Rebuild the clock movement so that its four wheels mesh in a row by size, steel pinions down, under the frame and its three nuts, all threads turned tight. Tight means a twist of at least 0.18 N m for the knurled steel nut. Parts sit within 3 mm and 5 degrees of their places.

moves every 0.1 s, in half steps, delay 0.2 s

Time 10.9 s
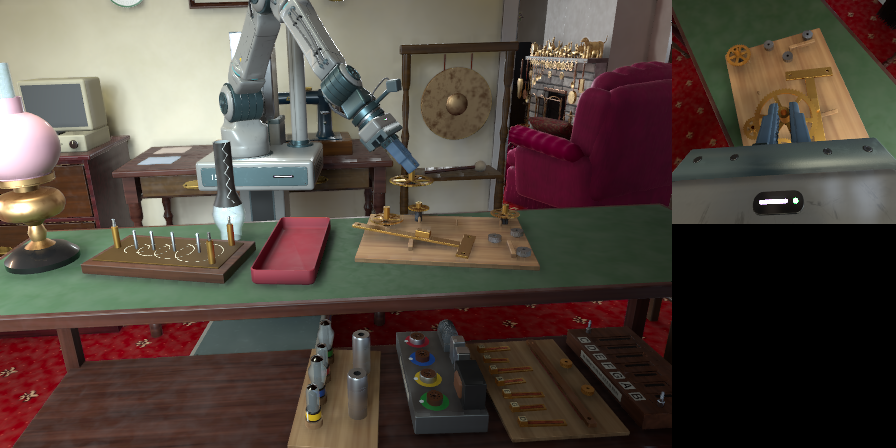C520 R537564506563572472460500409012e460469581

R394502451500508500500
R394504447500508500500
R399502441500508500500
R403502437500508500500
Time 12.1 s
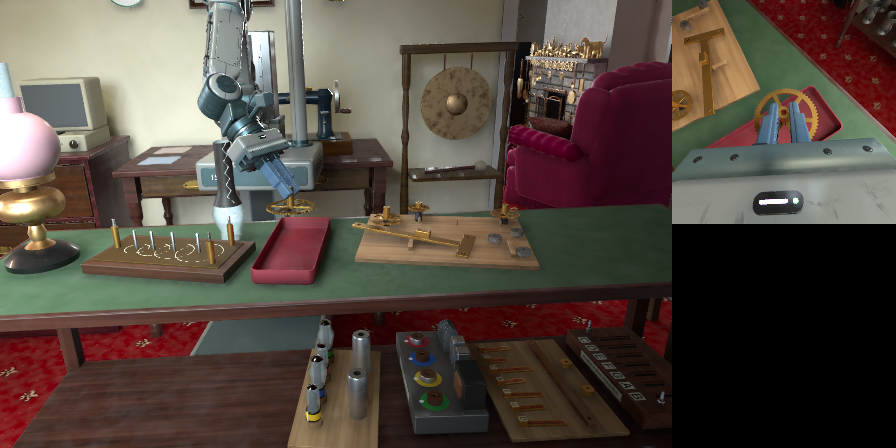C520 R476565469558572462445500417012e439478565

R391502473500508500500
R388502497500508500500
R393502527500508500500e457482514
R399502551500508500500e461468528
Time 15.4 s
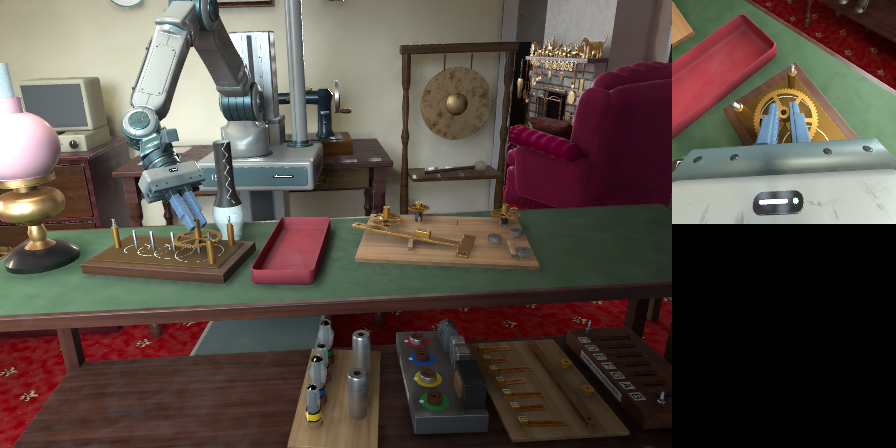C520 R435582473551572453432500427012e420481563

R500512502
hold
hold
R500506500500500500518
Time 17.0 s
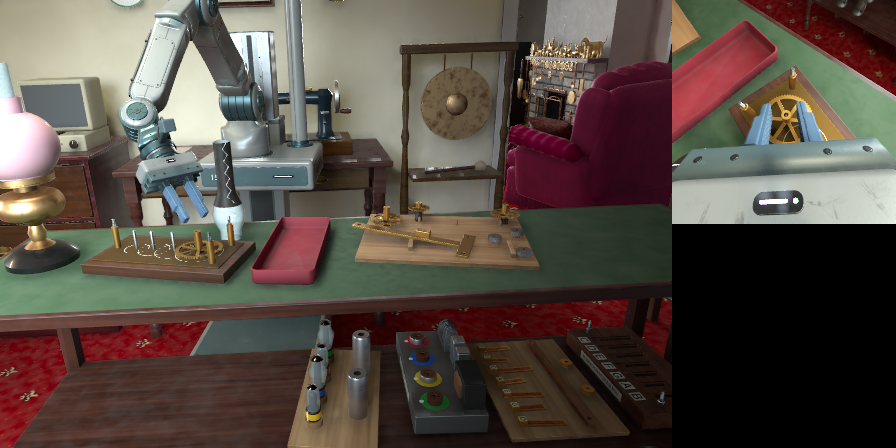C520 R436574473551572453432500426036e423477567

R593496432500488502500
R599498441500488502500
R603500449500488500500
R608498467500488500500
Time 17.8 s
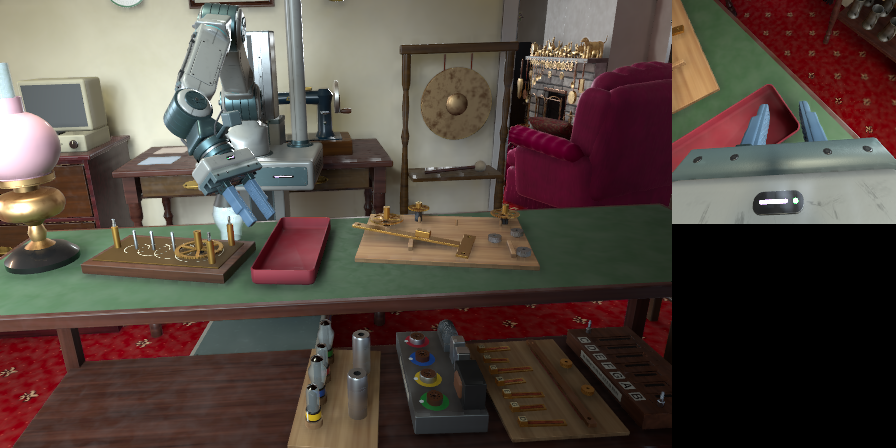C520 R475571455557573462445500417036e443491557

R572498592500488500500
R559498601500488500500
R555498607502488500500
R549500609502486502500
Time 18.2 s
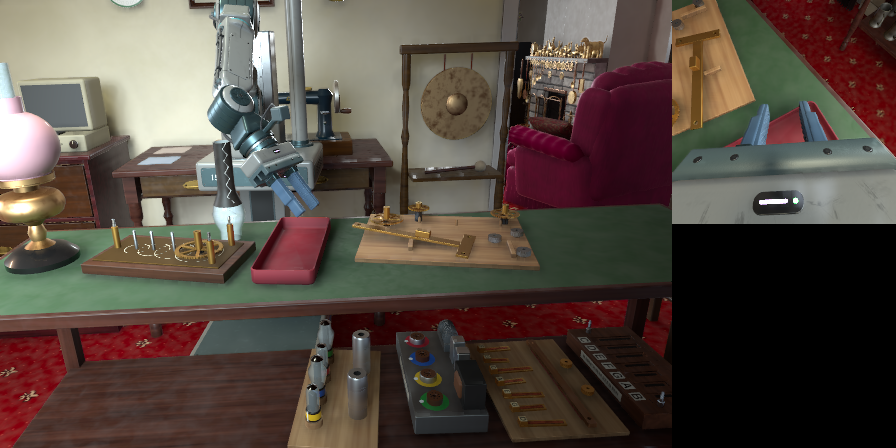C520 R492571470560573467452500412036e447481565

R547504610500486502500
R545506608500488500500
R547508608502488500500
R553512605502486500500
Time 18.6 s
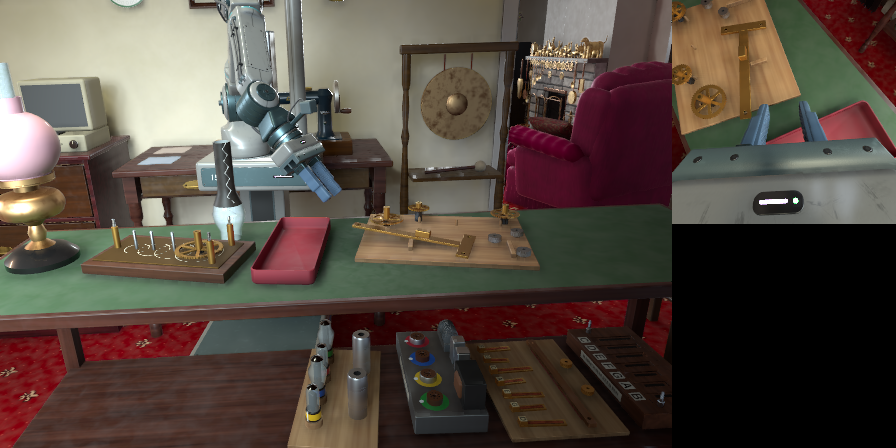C520 R502571492562573472460499408036e447471574

R559516599502486500500e517480529
R562518585500488500500
R563516567500490502500
R546512542
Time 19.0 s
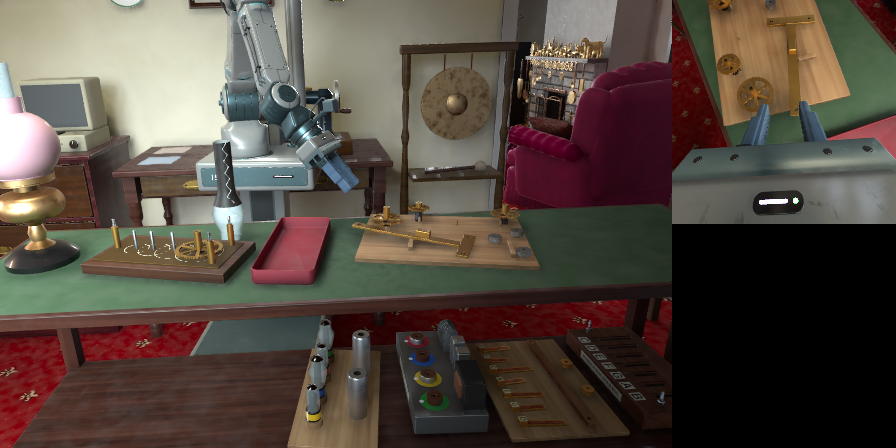C520 R513574513564573478468500405036e450467580

R527506519502496500500
R510502506
hold
hold
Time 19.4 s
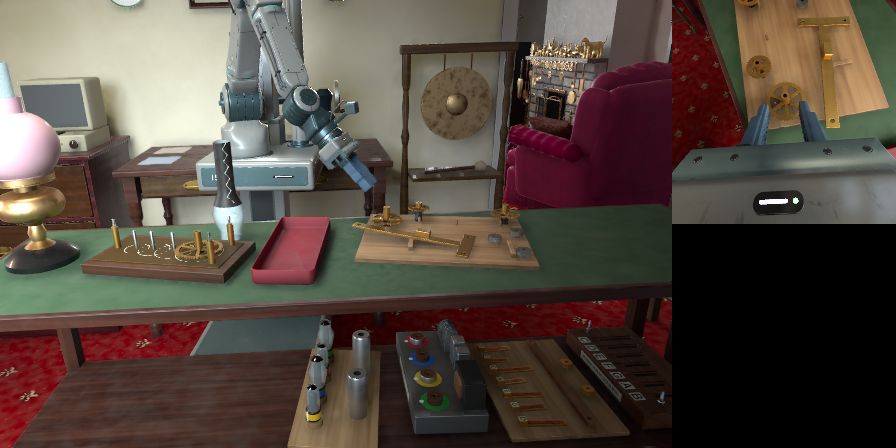C520 R521576520565574481472500404036e452467581

hold
hold
hold
R498500498
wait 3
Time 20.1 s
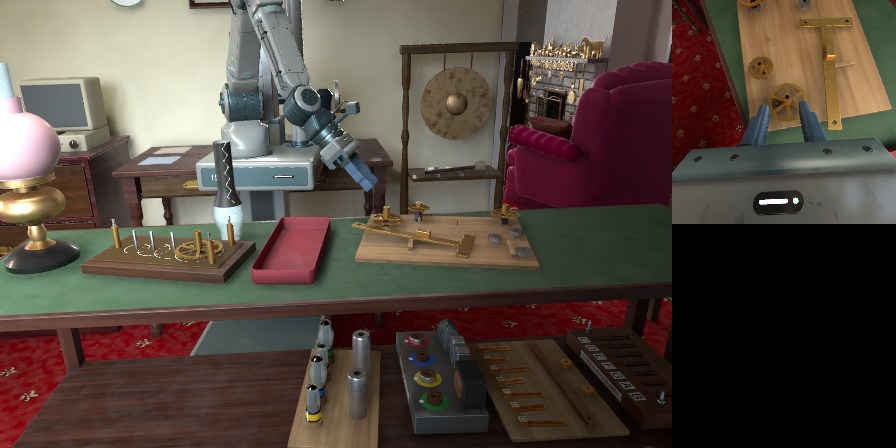C520 R521576520565574481472500404036e452467580

R508520496
R518540491
R529552487
R531546489
R528536491
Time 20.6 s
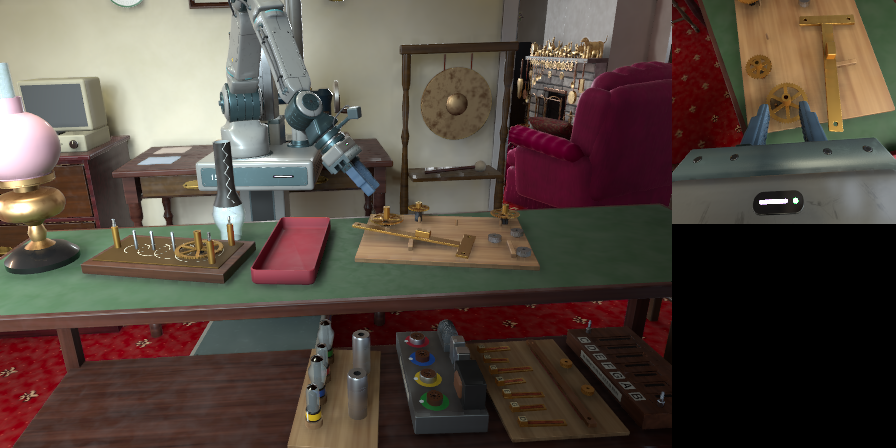C520 R523581519565574481472500404036e454472576

R522528493
R518520495
R514516497
hold
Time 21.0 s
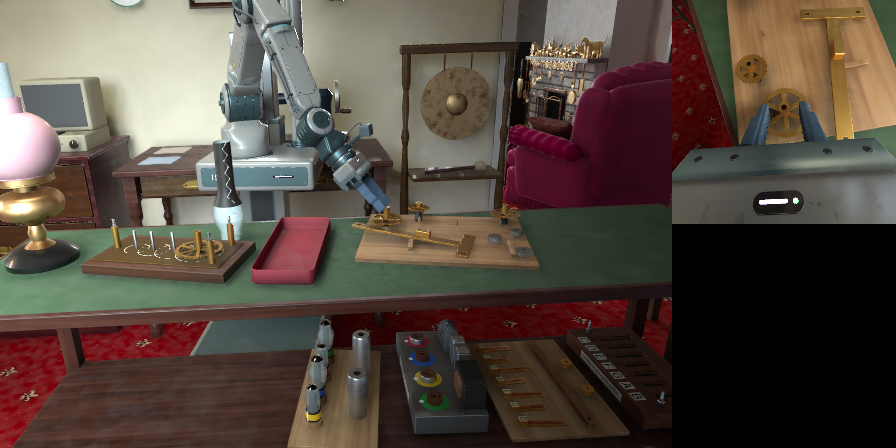C520 R529588517565574482472500404036e457477571

hold
hold
R500500502500500500464
hold
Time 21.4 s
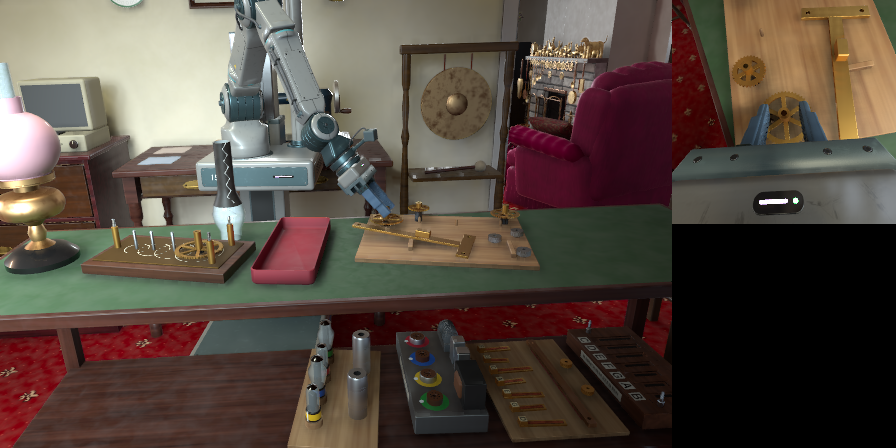C520 R530590517565574481472500404036e458478571

R500500500
hold
hold
hold
R500494500
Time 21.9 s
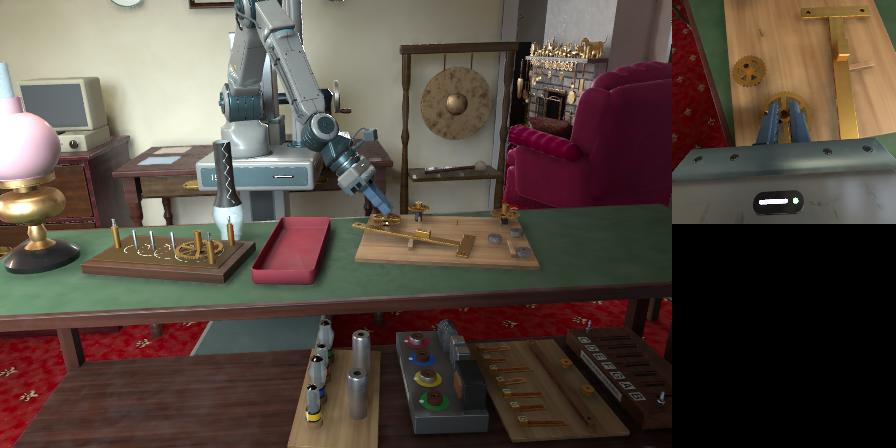C520 R530590517565574481472500404013e458478570

R500486500
R500476500
R500466500
R498448500
R498432500
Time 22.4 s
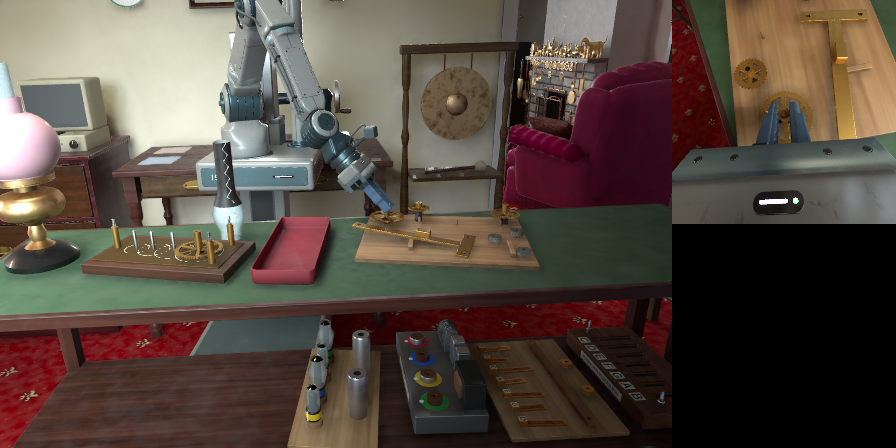C520 R530587517565574481472500404013e458476573

R494418498
R488414493
R465424480500504500500
R442440465500510500500
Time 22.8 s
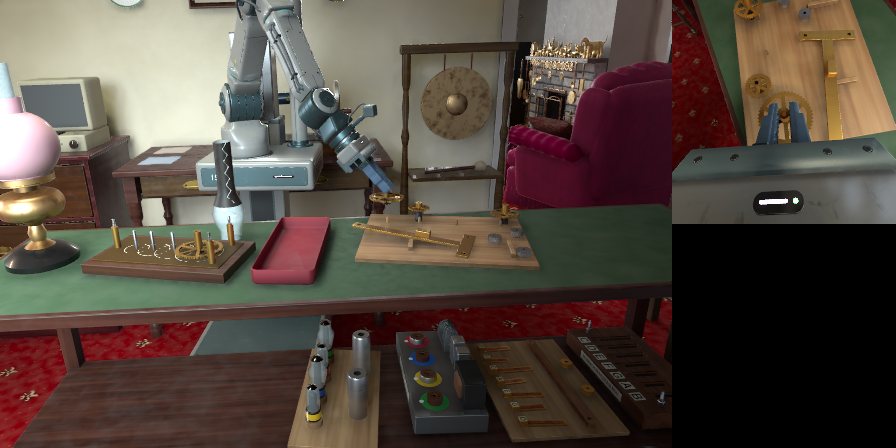C520 R530573517565574481472500404013e457468582

R423464446500514500500
R415482430500518500500
R416494420500518500500
R420494414500518500500
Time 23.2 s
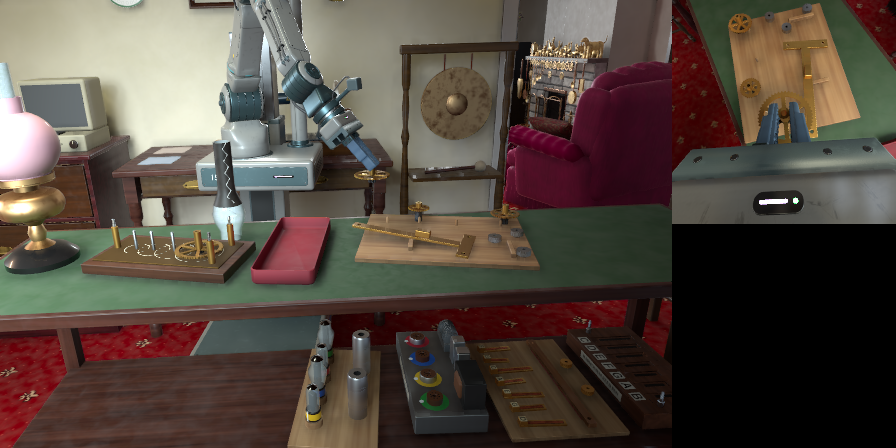C520 R517562509563574477465500406013e452464584

R424492414498518500500
R424490412498520500500
R426490412500520500500
R426490412500518500500
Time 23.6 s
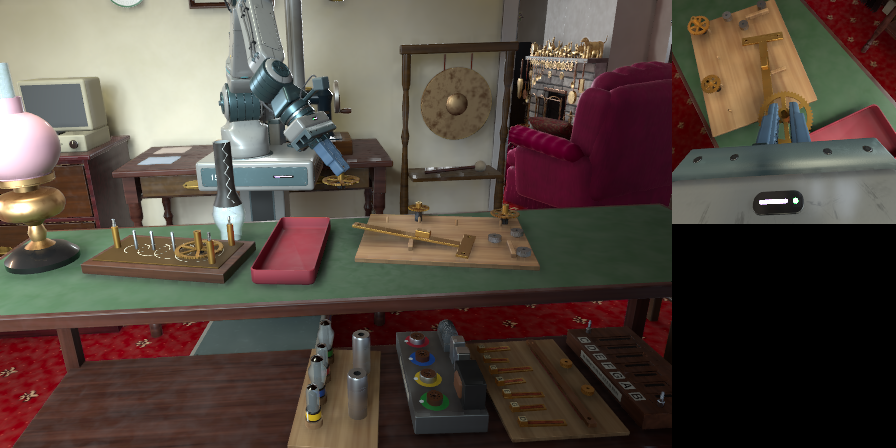C520 R501561491560574469453500412013e448468578

R422492414500518500500
R416494418498520500500
R414494424498520500500
R407494433498518500500
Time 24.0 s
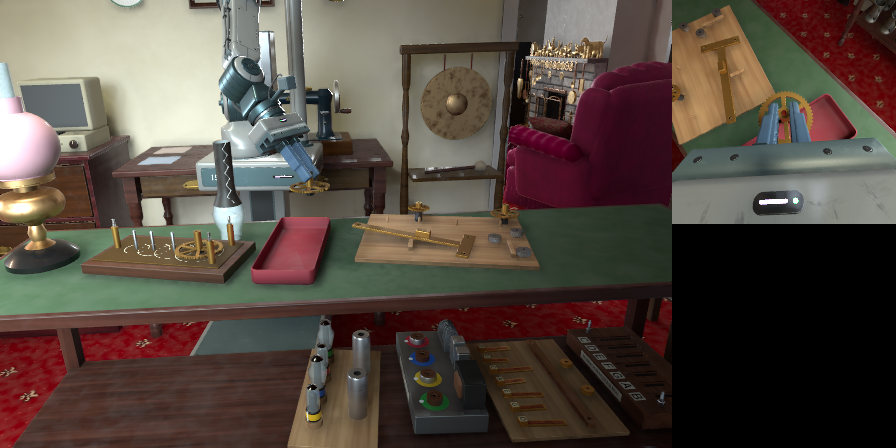C520 R486559474555574462442501418013e445473571

R400498447500518500500
R392504463500518500500e473514483
R389512483500518500500
R390516501500518500500
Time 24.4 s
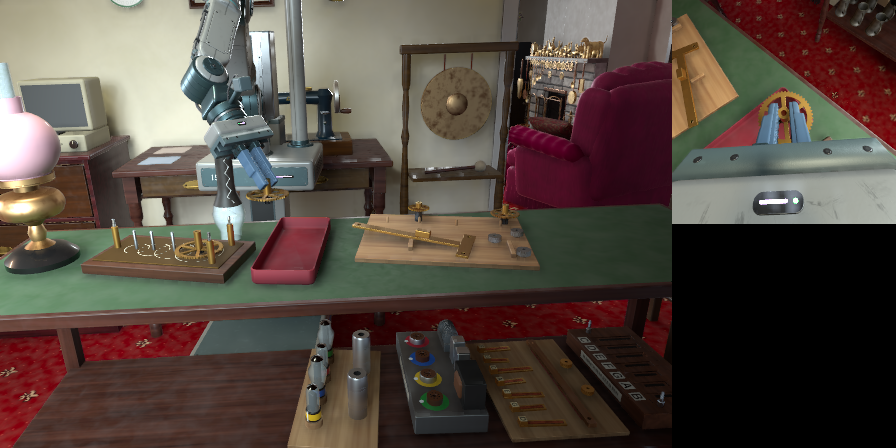C520 R466559461549574454432500427013e440477566

R391520521500520500500
R394522535500520500500
R400526547500518500500
R405526553500518500500
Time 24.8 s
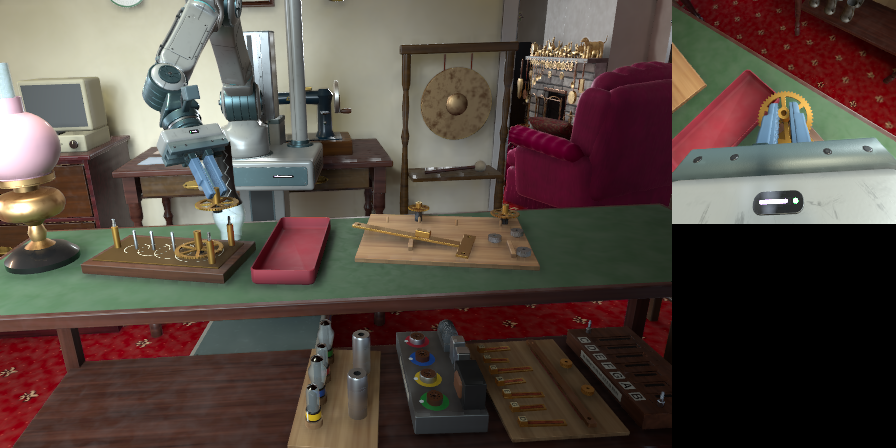C520 R444562462543574448423500436013e431475568

R419524554500516500500
R434518549500514500500
R458514534
R477508517500504502500
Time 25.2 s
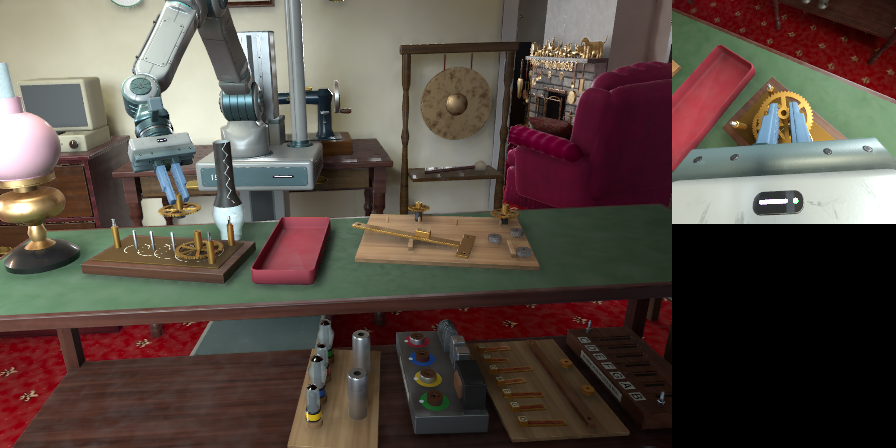C520 R426567472537574443416500446013e424470573

R494504506
R498500502
hold
hold
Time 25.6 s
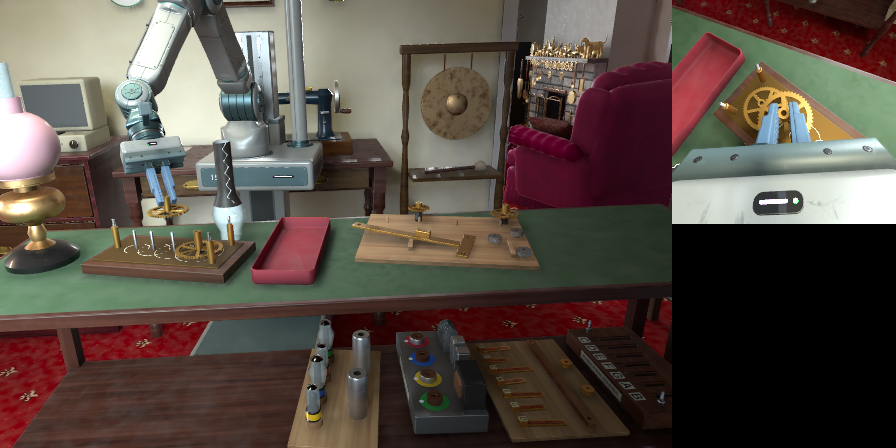C520 R421569476534574442414499449013e422470574

R502518502
R504538504
R504544502
R502536500
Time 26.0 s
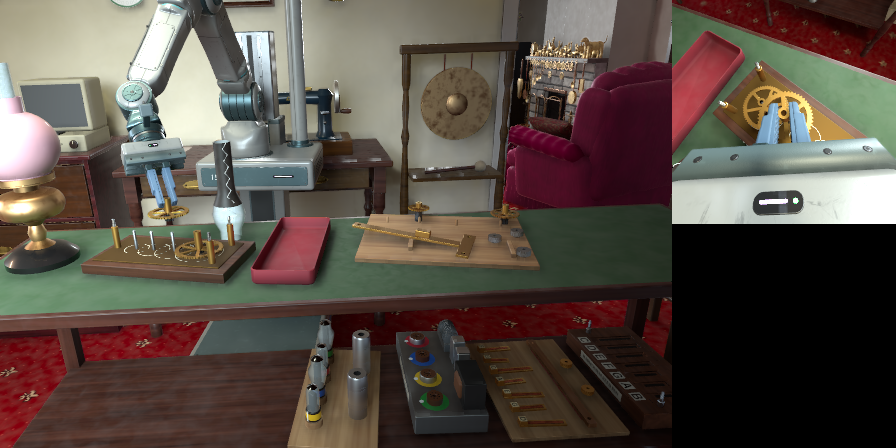C520 R422573476534574442414500449013e422471572

R500530502
R500528502500500498500
R500518500
hold
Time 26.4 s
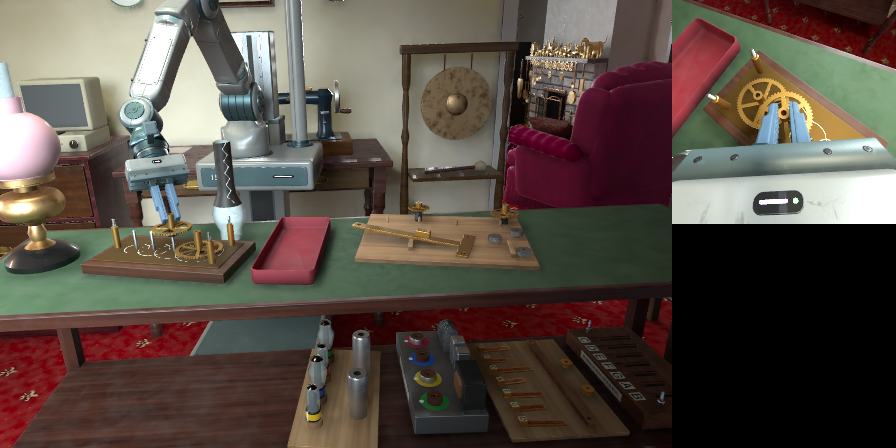C520 R422579476534574442414500449013e420474570

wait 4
R502498502
hold
hold
hold
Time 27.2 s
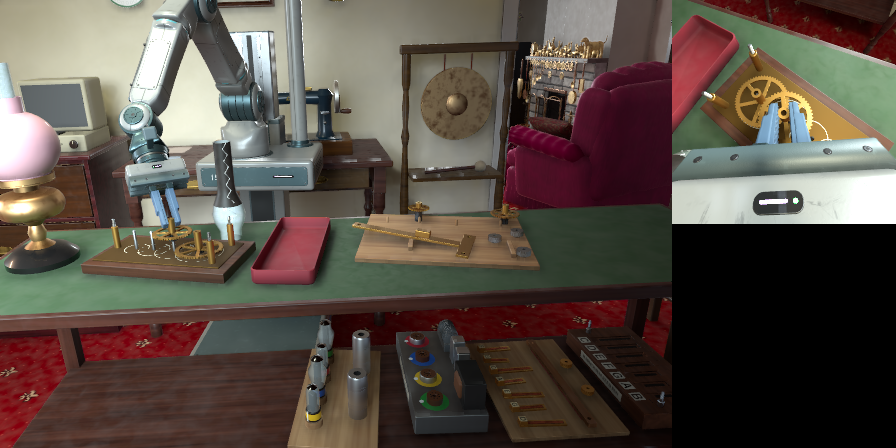C520 R422580476535574442414500449013e420475569

R504516502
R504530502
R504534502
R502526502
R502514502e506510490
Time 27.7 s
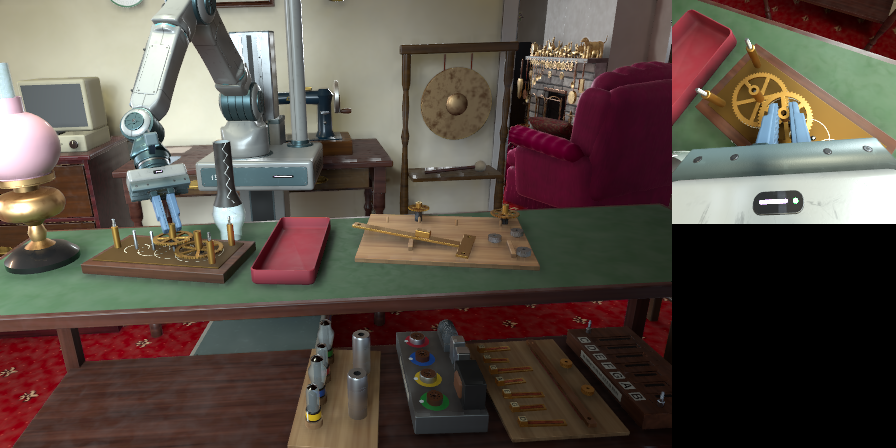C520 R422584476534574442414500449013e419477567

Re508504494
R504504502502500500500
hold
hold
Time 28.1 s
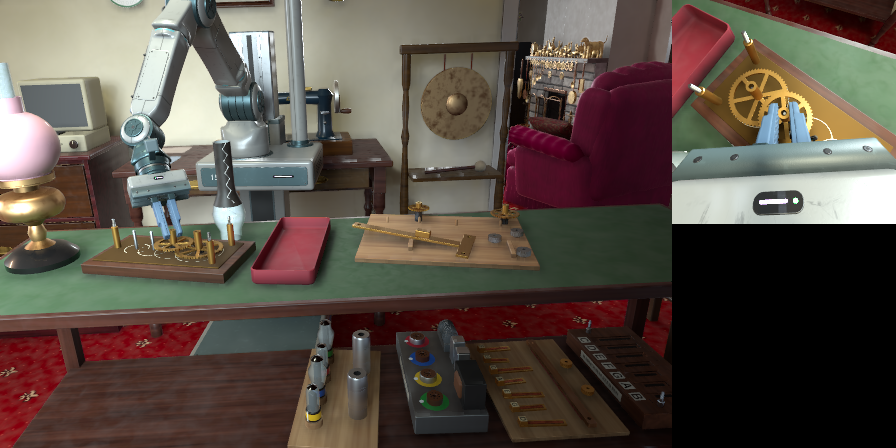C520 R422586476535574442414500449013e419478566

R504504502502500500518
hold
hold
hold
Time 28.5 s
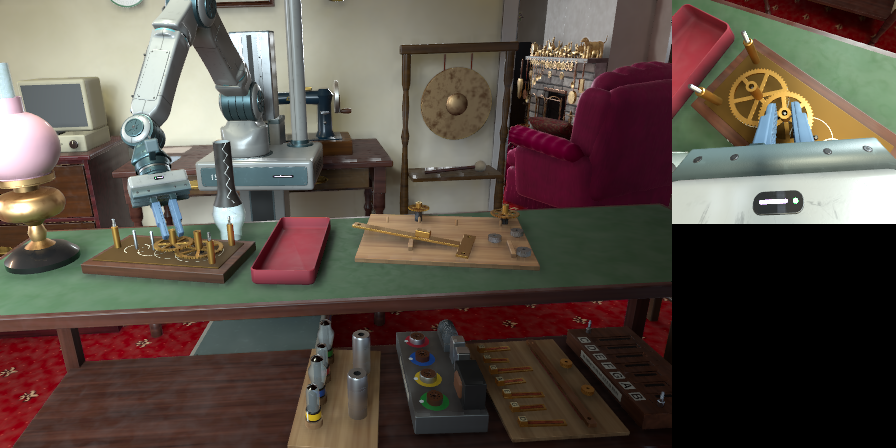C520 R422586476535574442414500449031e420478566

hold
R498500500
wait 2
R498500500
hold
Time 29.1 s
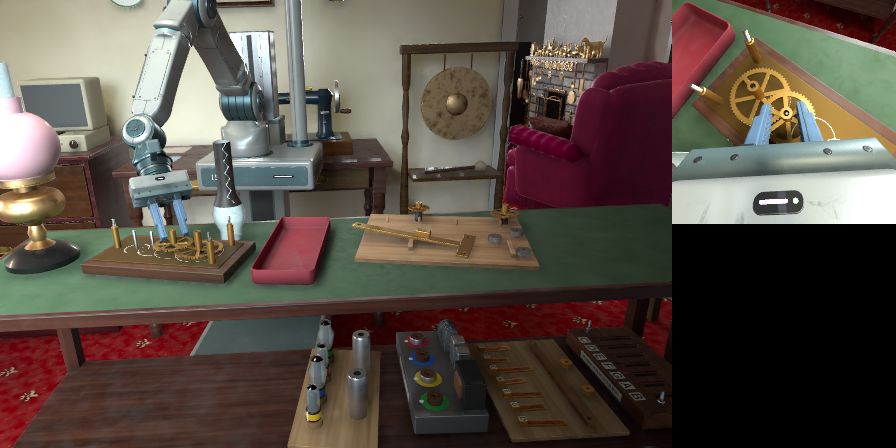C520 R422586476535574442414500449031e420478566

R500500500
hold
hold
hold
R494470508
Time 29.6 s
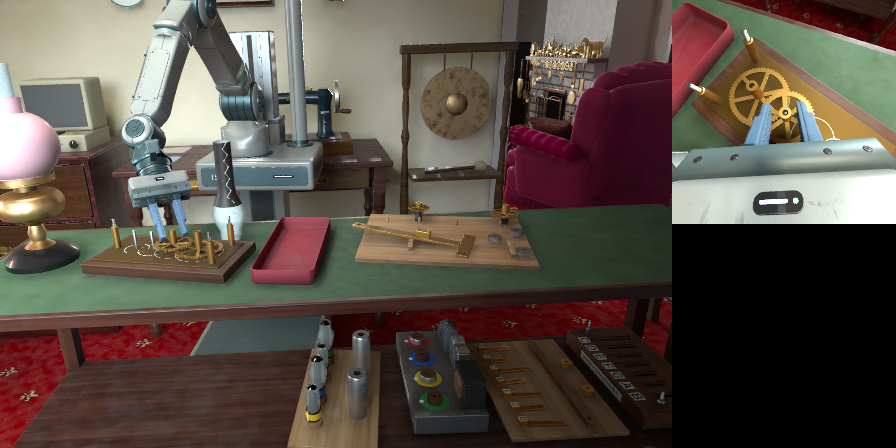C520 R422586476534574442414500449031e420478566

R491440514
R500424504
R515434485500498500500
R540448454500492500500
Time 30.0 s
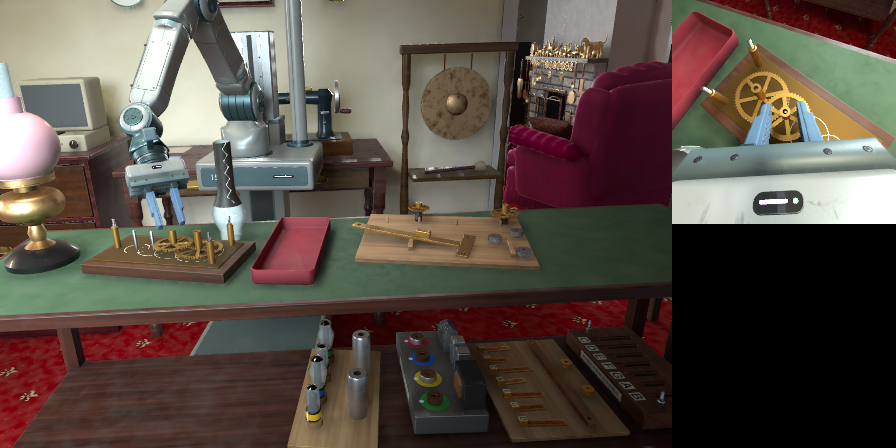C520 R421577478534574442414500449031e421472571

R561460435500486500500
R582472426500484500500
R594482428500482500500
R605486443498482500500
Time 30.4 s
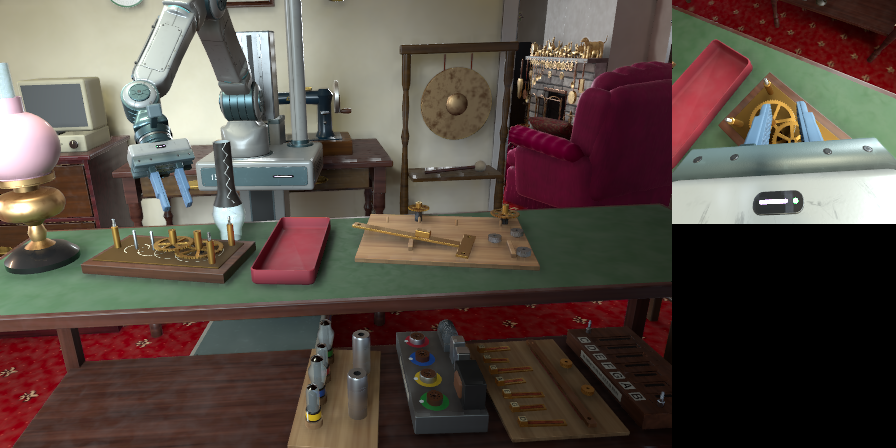C520 R432568466539574445418500442031e427475568

R610490459498482500500
R617492486498482498500
R618496510500480498500
R615500532500480498500
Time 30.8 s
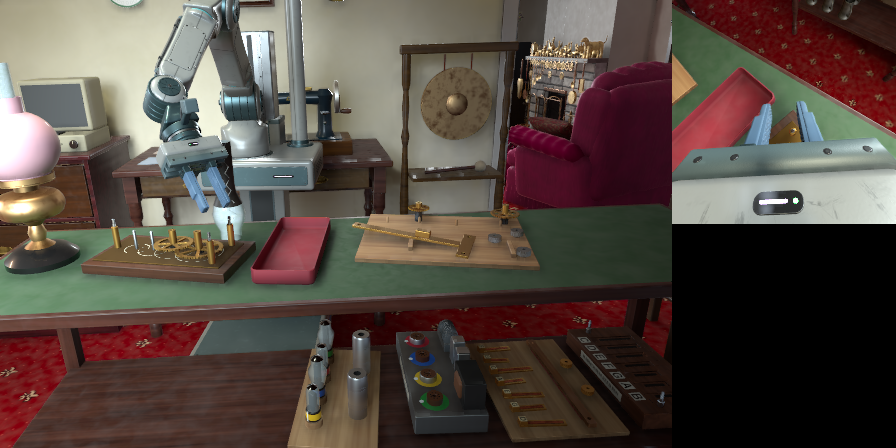C520 R455566458546574450426500432031e436480563

R612502548498480500500
R607504561498482500500
R603504569500482500500
R601506571500482498500
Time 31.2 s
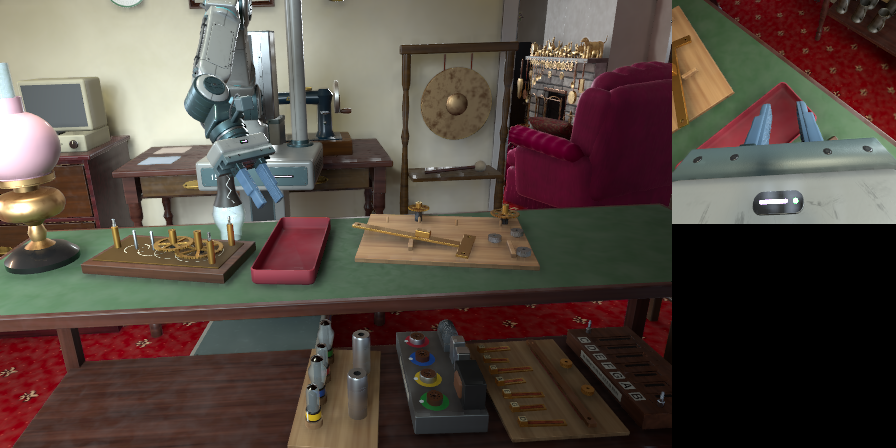C520 R478566467553573457436500423031e443478567

R599506571500480498500e531482526
R599508573500480500500
R601506571500480500500
R603508569500482500500
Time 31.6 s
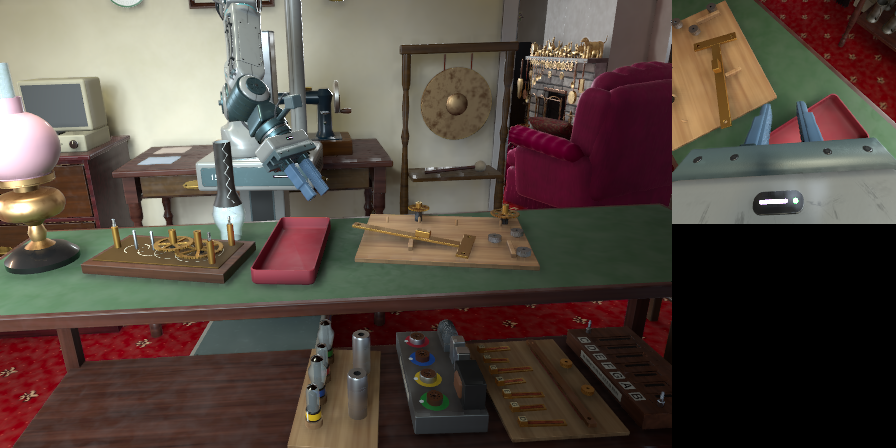C520 R498568481558573464447500415031e449474572

R603506565500482498500
R607504561500480498500
R607504557500480500500
R610504551500482500500
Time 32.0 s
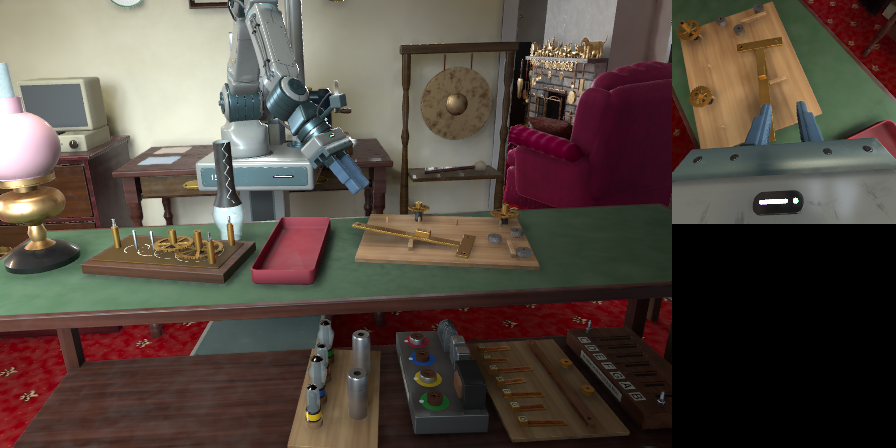C520 R519569494563572472459500409031e455473575

R612504548500482500500
R614502542500482500500
R616502540500480498500
R616504536500480498500
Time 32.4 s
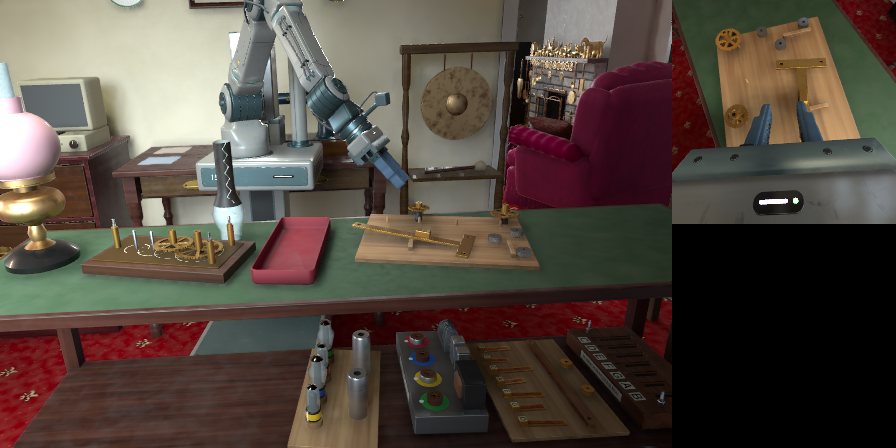C520 R542570504566573480471500404031e465476576

R615510530500482498500
R617514528500482500500
R615518528500482500500
R605518525498482500500
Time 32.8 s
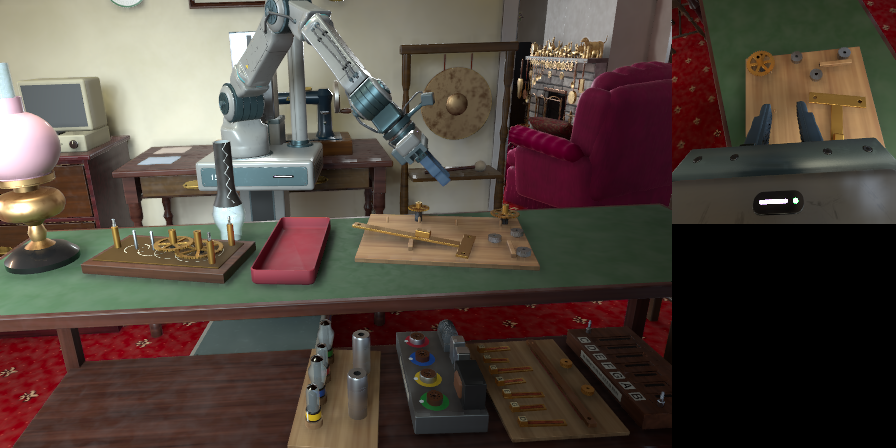C520 R566572511568572490484501401031e478485576

R591518520498486498500
R561512513500490498500
R534506508
R510500500
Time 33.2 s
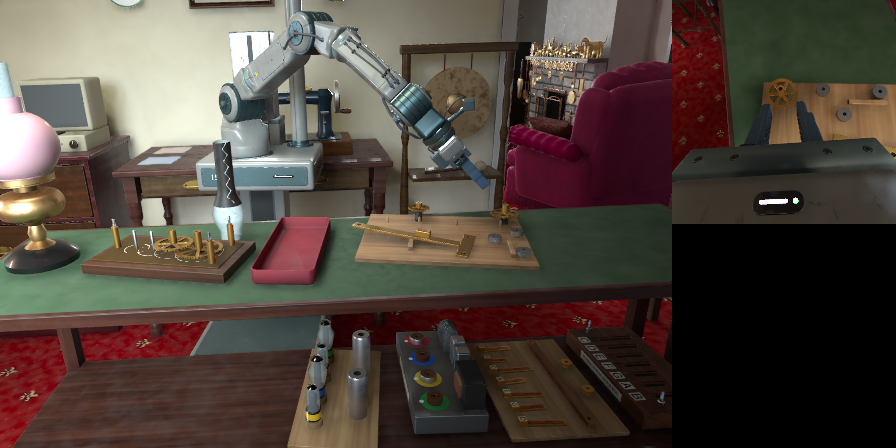C520 R585575515569572497495500400031e489497576

R504500500
hold
hold
R508518500
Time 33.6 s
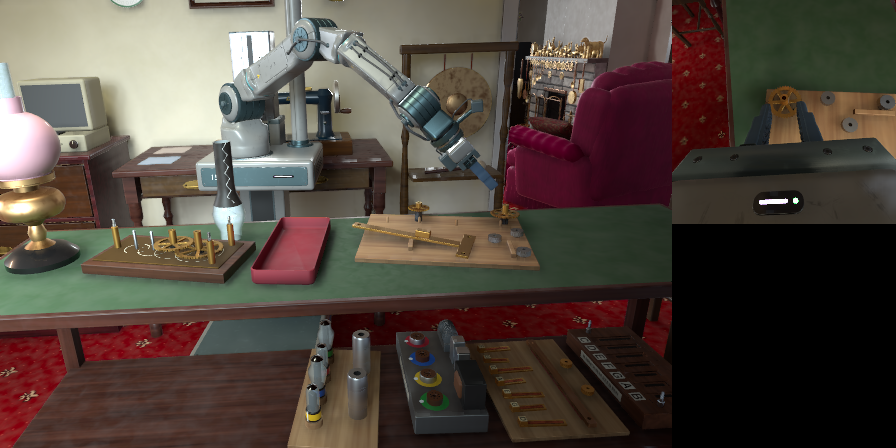C520 R586575515569572497495501400031e490499576

R520538501
R530552501
R534544502
R528532499
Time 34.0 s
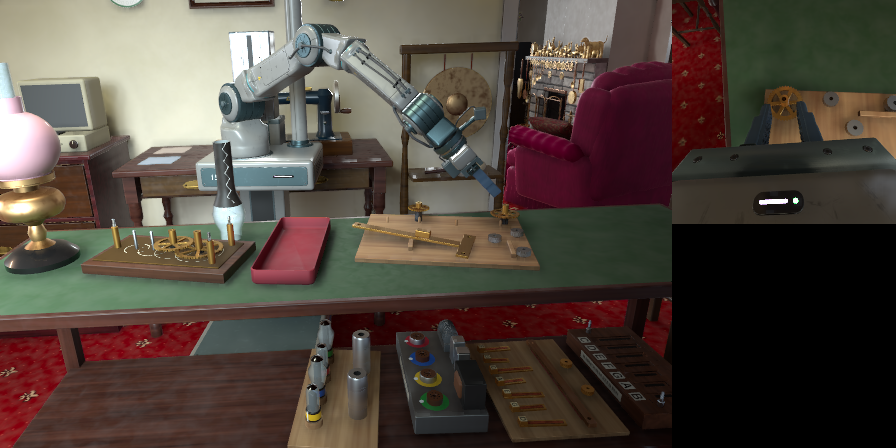C520 R590582515569572497495501400031e493505575

R522524499
R518518499
R514514499
R508508498
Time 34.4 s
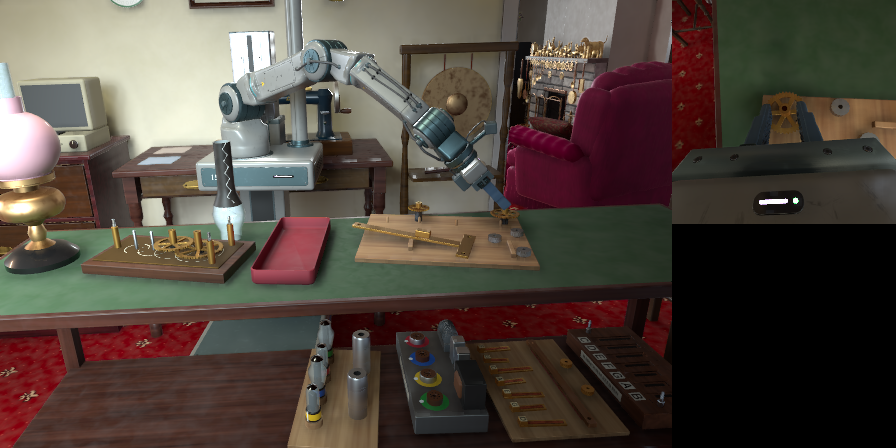C520 R595587515569572497495501400031e496512575

R502504500
hold
hold
hold
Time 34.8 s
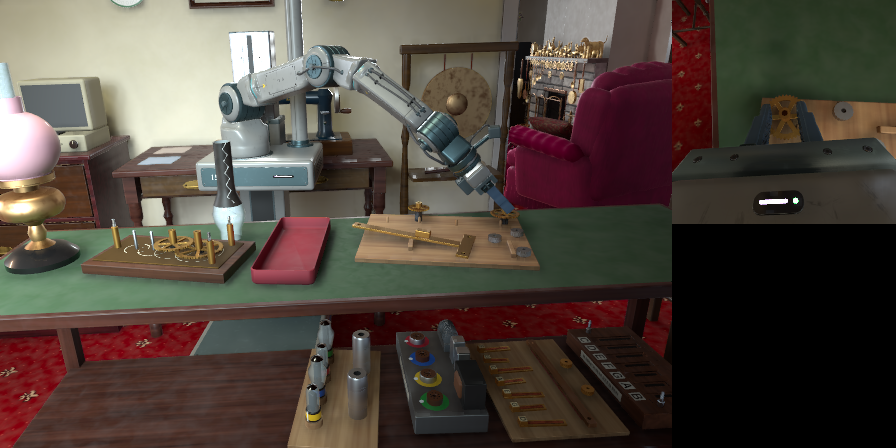C520 R596589515569572497495501400031e497514575

R500498498498498500469
hold
R498500500500500500500
hold
hold
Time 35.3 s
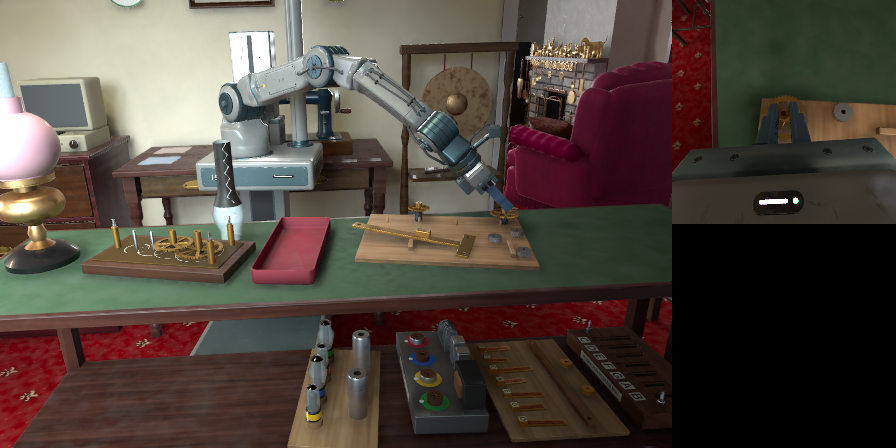C520 R596588515569572497496500400013e497514575

R500500500
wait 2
R500494500
R500488500
R500476500
R500464500
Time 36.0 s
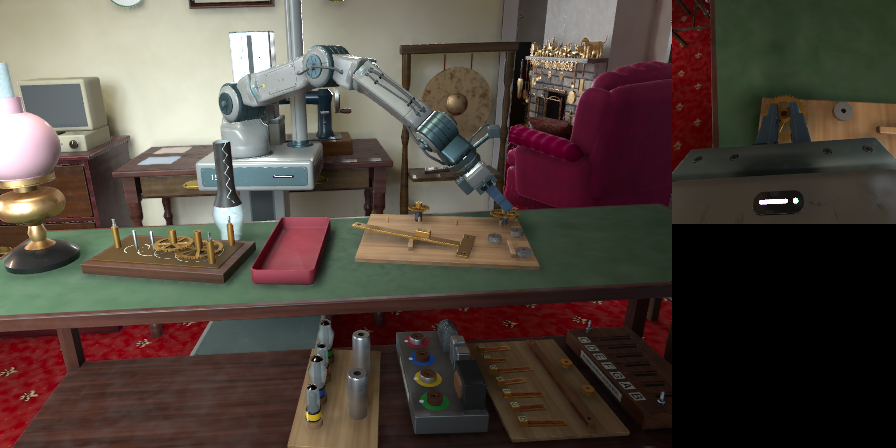C520 R596588515569572497496500400013e497514575

R500444498
R498426500
R494410500
R482410497
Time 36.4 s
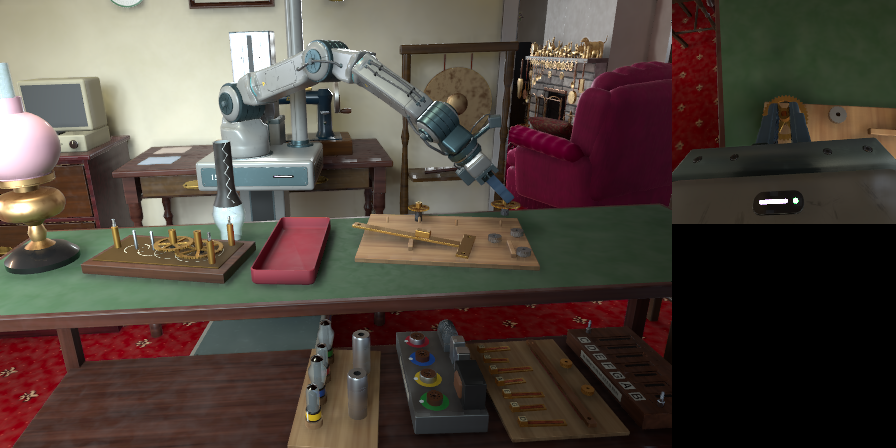C520 R596580515569572497496500400013e496508576

R452426490500506500500
R419448482500514500500e457410518
R393472479500520500500
R383490476500522500500
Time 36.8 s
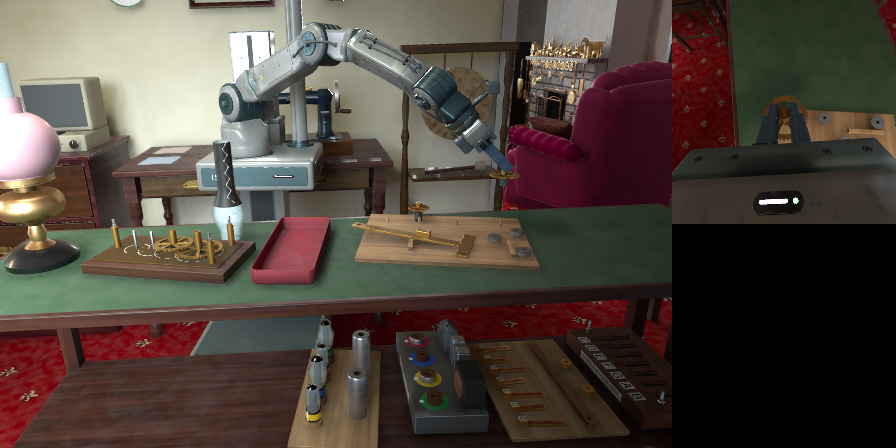C520 R590564514569572495493500400013e490494579

R381500474500522500500
R379498474500522500500
R379496474502522502500
R381496474502522502500
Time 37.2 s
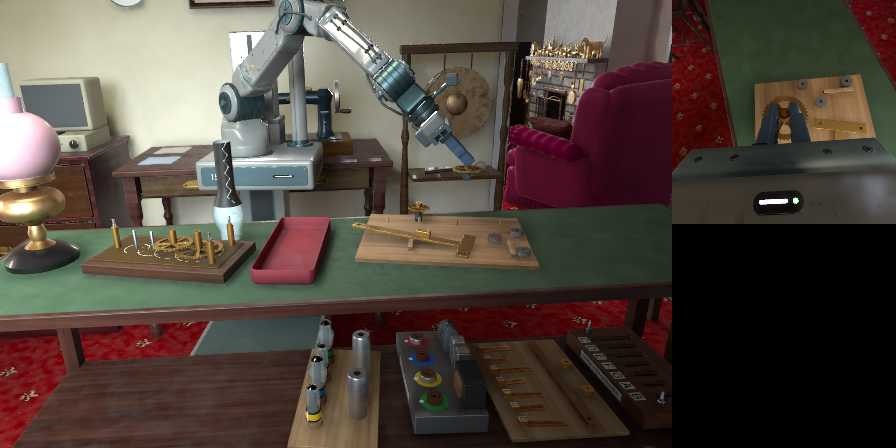C520 R566561509568571484478500403013e477479581

R381494472500522500500
R381494472500522500500
R381490470500522500500
R383488468500524502500
